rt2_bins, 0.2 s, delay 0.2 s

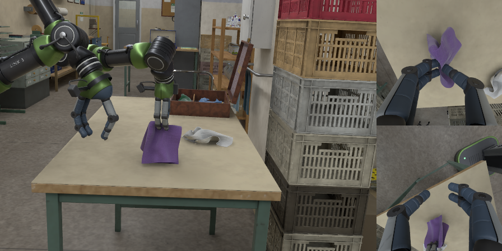R 460 -221 1009, 0 0 -100, -94 34 0, 36, tips 0 -27 145, 12 26 147, -12 26 147. L 606 30 972, 0 0 -100, 12 99 0, 0, tips 0 13 144, 12 -4 145, -12 -4 146. Base. Camera 725 -1197 1286, -3 97 -25, 100 5 5

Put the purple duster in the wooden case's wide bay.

0 128 128 138 128 128 128 183 128 128 128 128 128 128 128 128 128 128 128 138 128 128 128 255 128 128 128 128 128 128 128 128 128 128 128 128
